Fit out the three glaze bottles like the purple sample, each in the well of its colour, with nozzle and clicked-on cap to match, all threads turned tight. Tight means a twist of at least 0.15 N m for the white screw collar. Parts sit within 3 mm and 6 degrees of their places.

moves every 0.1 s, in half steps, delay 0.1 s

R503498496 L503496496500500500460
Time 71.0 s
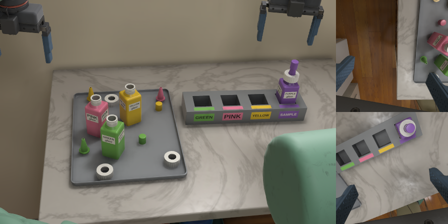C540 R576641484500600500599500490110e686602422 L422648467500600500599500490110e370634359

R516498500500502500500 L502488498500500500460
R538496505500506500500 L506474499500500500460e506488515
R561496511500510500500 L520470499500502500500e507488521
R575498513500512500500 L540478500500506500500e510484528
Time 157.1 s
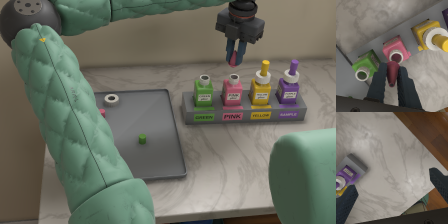C540 R637641488500600500590500456110e720610396 L551666496499600500581500441017e437611440

L498514498
hold
hold
hold
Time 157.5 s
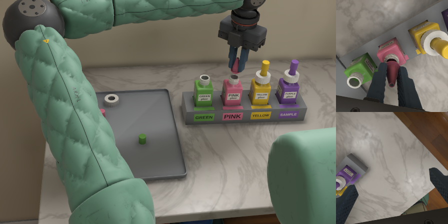C540 R637641489500600500590500456110e720610396 L552669496500600500581500441017e438613441

hold
hold
L496498499
L494498499
hold
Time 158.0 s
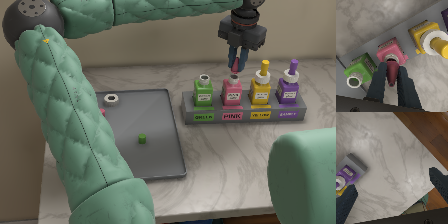C540 R637641489500600500590500456110e720610396 L552670496500600500581500441017e437613441

hold
hold
L498502498
L500506498
L500512498
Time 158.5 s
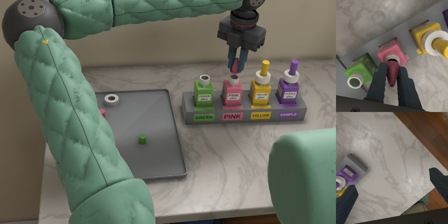C540 R637641489500600500590500456110e720610396 L552670496500600500581500441017e437613441

L498518498
L498518498
L498512498
hold
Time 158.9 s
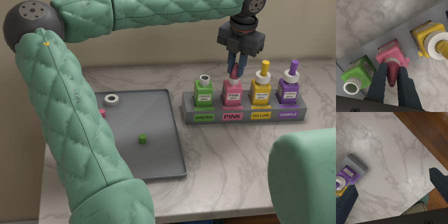C540 R637641489500600500590500456110e720610396 L552674496500600500581500441017e437615442

hold
L498498498500500500539
hold
hold
hold
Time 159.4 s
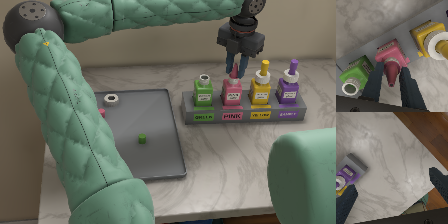C540 R637641489500600500590500456110e720610396 L552675496500600500580500441036e437615442

hold
hold
L498496498
L498484500
L498466500500498500500
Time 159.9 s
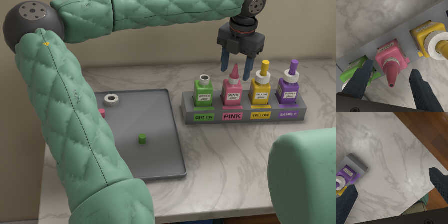C540 R637641489500600500590500456110e720610396 L552674496500600500580500441056e437615442

L496438497500492500500e510476497
L490420497500486500500e507468491
L470428500500484500500e492478487
L445456502500484500500e472496482
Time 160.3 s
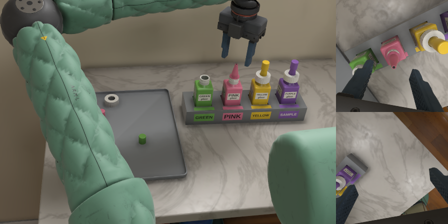C540 R637641488500600500590500456110e720610396 L550661496500600500584500446056e437610440

L417492504500480500500e449512475
L394518507500474500500e432526466
L382532508500470500500e425534461
L380536507500470500500e427536459
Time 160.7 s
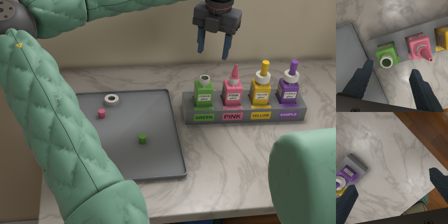C540 R637641489500600500590500456110e720610396 L532661497500600500592500461056e426610433

L380538505500468500500e431536458
L382536506500468500500e435540459
L382536506500468500500e439540457
L382536508500468500500e445538458
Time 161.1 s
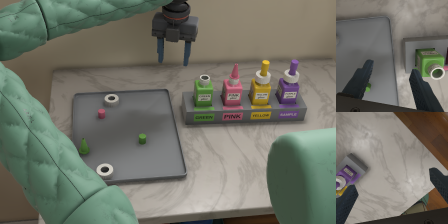C540 R637640488500600500590500456110e720610396 L507670499500600500599500483056e409617422

L382536508500468502500e448536456
L386536508500470502500e453536459
L388540506502472502500e457536460
L398546506502476500500e465534465
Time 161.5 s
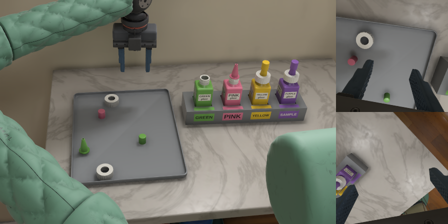C540 R636640489500600500590500456110e720610396 L482678501500600500600500506056e396625410

L427552504500480500500
L455556502500484500500
L484542500500490502500
L496528497
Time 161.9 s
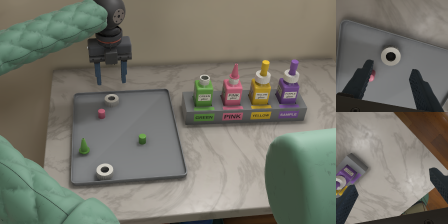C540 R636640489500600500590500456110e720611396 L467690502500600500598500520056e389632403

L502510498
hold
hold
hold
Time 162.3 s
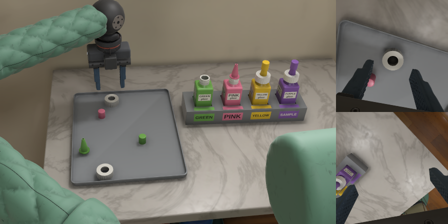C540 R636641489500600500590500456110e720611396 L467693502500600500598500521056e388634402

hold
hold
L505496497
L507496497
L507496497
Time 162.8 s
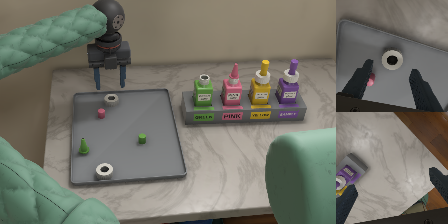C540 R636641489500600500590500456110e720611396 L467693502500600500598500521056e388634403

hold
L502496498
hold
L502498498
L500510498
L500528498
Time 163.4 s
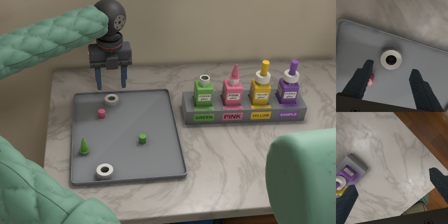C540 R636641489500600500590500456110e720611396 L468693502500600500598500521056e389633403

L500548498e506512513
L500554498e508512515
L502544498e508512515
L503528496e506512513
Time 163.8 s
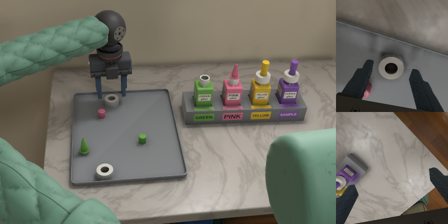C540 R636641489500600500590500456110e720611396 L468702502500600500598500521056e388636404

L503510496e507504511
hold
hold
hold
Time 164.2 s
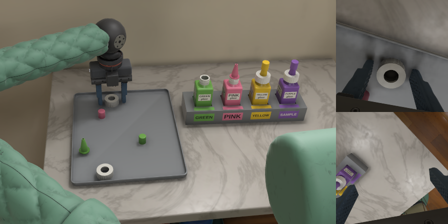C540 R636641489500600500590500456110e720611396 L468706502500600500598500521056e388637404

L502496498500500500478
hold
hold
hold
hold
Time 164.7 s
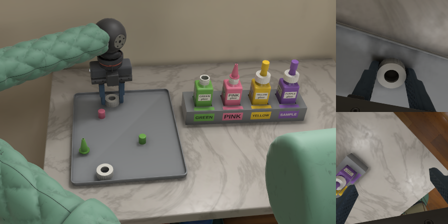C540 R636641489500600500590500456110e720611396 L468706502500600500598500521039e388637404

hold
L500492498500500500493
L502480498500500500504
L507460497500496500500
L523430495502482500500
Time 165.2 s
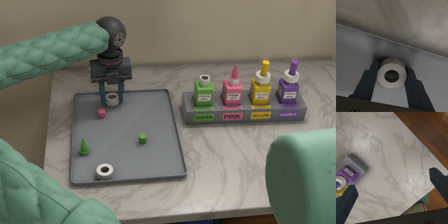C540 R636641489500600500590500456110e720611396 L468704502500600499598500521039e388637404

L545410494502466500500e525466526
L576410493500456500500e542454544
L600424492498450500500e555452556
L615438490500446500500e564454564
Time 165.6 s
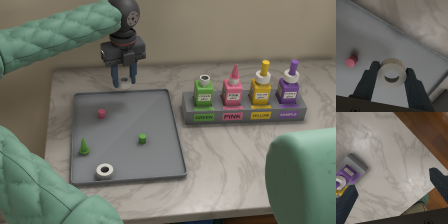C540 R637640488500600500590500456110e720610396 L480687501500600500589500545039e392630407

L621446489500444500500e568456564
L619448488500442500500e572454563
L621448487500440500500e578452562
L621446487500438500500e581452558
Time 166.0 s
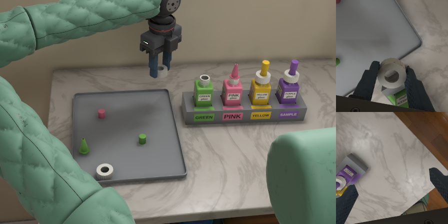C540 R636641489500600500590500456110e720610396 L504676499499600500563501578039e404619418

L621448489500440498500e587452557
L619448488500442498500e591452553
L617450488500446500500e594450548
L611452489502452500500
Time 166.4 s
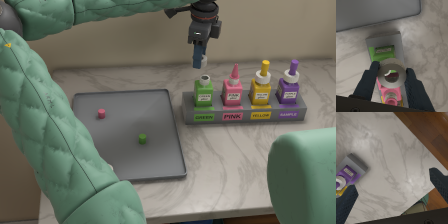C540 R637641489500600500590500456110e720610396 L530666497500600499524501597039e421608428

L600458490502458500500
L574480490500468498500
L553498493500476498500
L525516497500486500500e532502519
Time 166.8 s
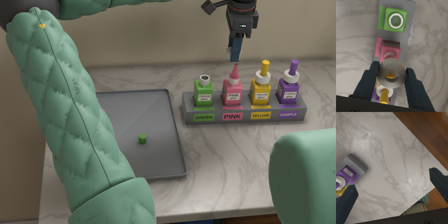C540 R637641489500600500590500456110e720610396 L550660496500600500496500600039e437599434

L508520497500494500500
hold
L498502498
hold
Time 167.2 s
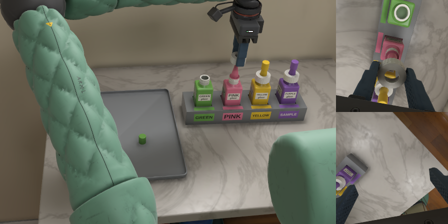C540 R637641489500600500590500456110e720610396 L552663496500600500492500600039e440599436

hold
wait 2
L494498497
L492498497
hold
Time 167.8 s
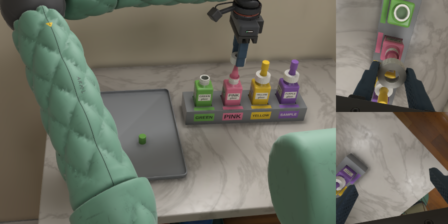C540 R637641489500600500590500456110e720611396 L552663496500600500492500600039e440599436

hold
hold
L498502500
L496508499
L496526497
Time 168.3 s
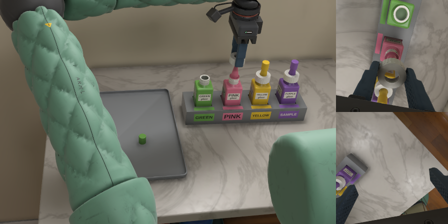C540 R637641489500600500590500456110e720611396 L552664496500600500492500600039e440599436

L498542498
L498548498
L498542498e508522515
L498532498e508516513
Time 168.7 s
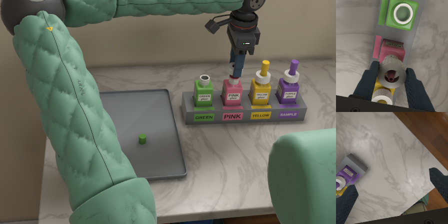C540 R637641489500600500590500456110e720611396 L551673496500600500492500600039e439603438

L498522498500506500500
L498512498500546500500
L498504498500590500500e502536516
L498500500500614498500
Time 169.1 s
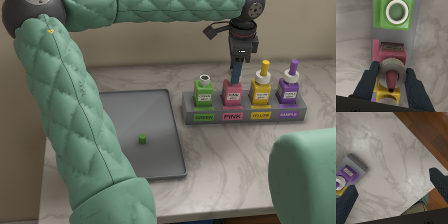C540 R637641488500600500590500456110e720610396 L551677496499600500514500599039e439605439

L498500500500618500500e501540518
L498500500500618500500
L500500500500618500500e504536517
L500500500500614500500
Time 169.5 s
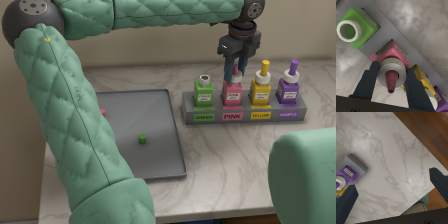C540 R637641489500600500590500456110e720610396 L551677496500600500584500555039e437612441

L498500498500616500500e506534515
L498500498500614500500
L498500498500616500500e504530513
L498500500500614500500
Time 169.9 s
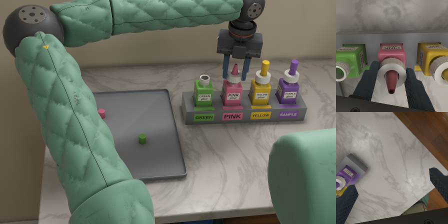C540 R637641489500600500590500456110e720611396 L552677496500600500597500474039e436618442

L498500500500612500500e506530513
L498500498500610500500
L498500498500612500500e510528514
L498500498500612500500
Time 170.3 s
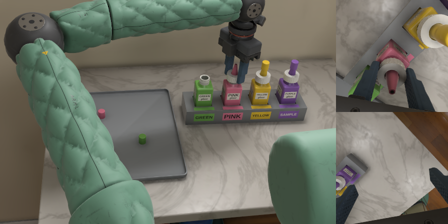C540 R637641488500600500590500456110e720610396 L552677496500600500548500412039e436623444

L498500498502612500500e509526511
L498500498502610500500
L498500500500610500500e509524511
L498500500500610500500
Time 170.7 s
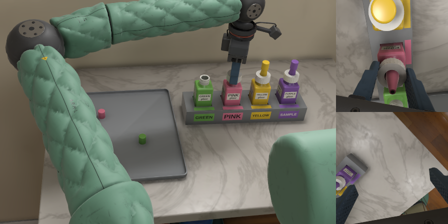C540 R637641488500600500590500456110e720611396 L552677495500600500468500405039e436627445

L498500498502612500500e507522509
L498500498502610500500
L498500500502612500500e507524509
L498500500500612500500
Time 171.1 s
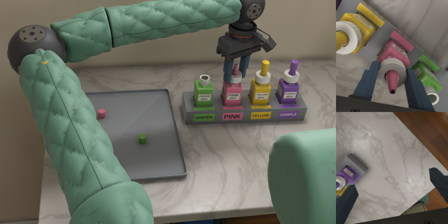C540 R637641488500600500590500456110e720610396 L552677495500600500409500458039e435631446

L498500500500612500500e509522509
L498500500500612500500
L498500498500610500500e505520507
L498500498500610500500
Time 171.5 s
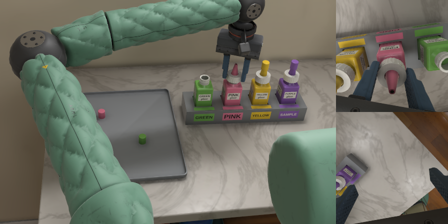C540 R637641489500600500590500456110e720610396 L551677495500600499407500538039e436634446

L498500500500606500500e505522507
L498500500500574500500
L498500500500532500500
hold
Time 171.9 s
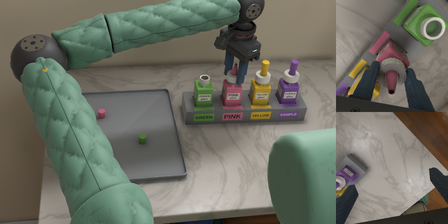C540 R637641488500600500590500456110e720610396 L551678495500600500447500585039e436637447

hold
L498498498502500500510
L498496498502492500509
L498496498500452500500
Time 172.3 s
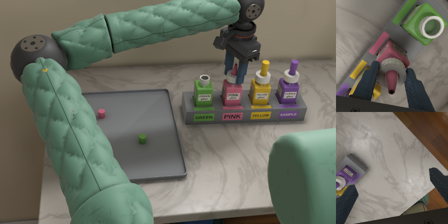C540 R637641489500600500590500456110e720610396 L551678495500600500447500585041e435637447

L498496498500410500500e508492503
L500496498500390500500
L500494498500386500500e506486501
L498498498500388500500
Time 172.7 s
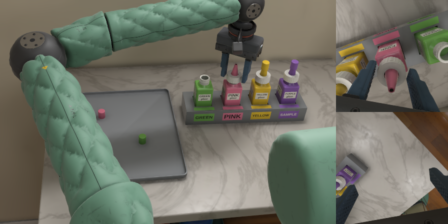C540 R637641489500600500590500456110e720610396 L551677496500600500407500536048e435635447

L498496498502386500500e506488501
L500498498500384500500
L500496498500388500500e512488504
L500498498500388500500
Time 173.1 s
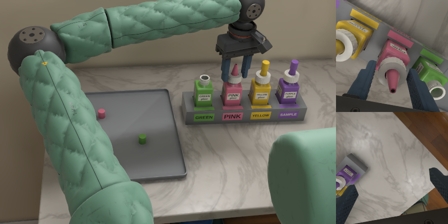C540 R637641489500600500590500456110e720610396 L552678496500600500411500454048e435631446

L498496498500386500500e510484501
L498498498500386500500
L498496500500388500500e508486501
L498498500500386500500
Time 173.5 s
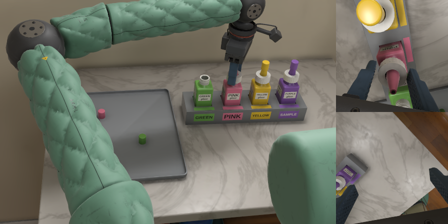C540 R637641488500600500590500456110e720610396 L552678495500600500474500404048e436627445

L498496500500384500500e510486501
L498498498500386500500
L498496498500386500500e512484502
L498498498500386500500
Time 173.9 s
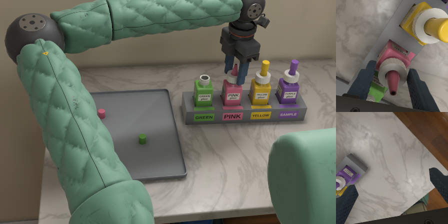C540 R637641489500600500590500456110e720611396 L552677496500600500554500416048e436623444

L498496498500386500500e512484502
L498496498500384500500
L498496500502392500500e510482499
L496498499502432500500
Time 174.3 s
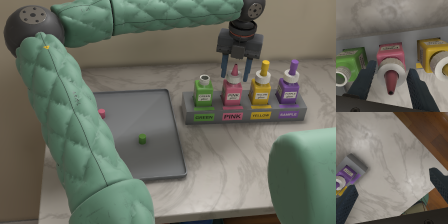C540 R637641489500600500590500456110e720610396 L552677496500600500599500485048e437618443

L498496498500476500500
hold
hold
L498498498500502498486
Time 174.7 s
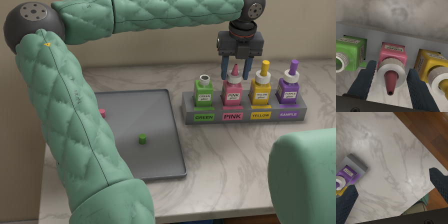C540 R637641489500600500590500456110e720610396 L552677496499600500600501505048e437616442

hold
L496496497500500500500
hold
hold
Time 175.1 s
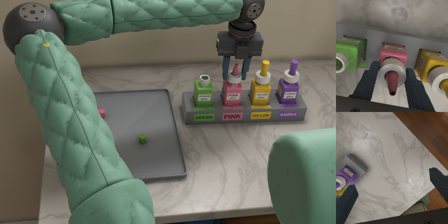C540 R637641489500600500590500456110e720610396 L551678496500600500600500504039e437616442

hold
L498498498500508500493
L500498498500546500504
L500498498500588500500e506526513
L498498498500610500500
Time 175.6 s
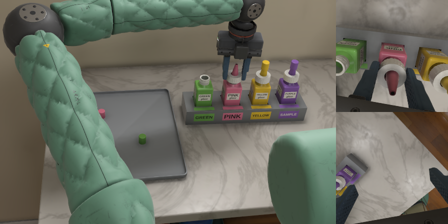C540 R637641488500600500590500456110e720610396 L552678496500600500600500491039e437617443

L498498498500614500500e506530513
L498498498500614500500
L498498498502614500500e507528511
L498498498502614500500
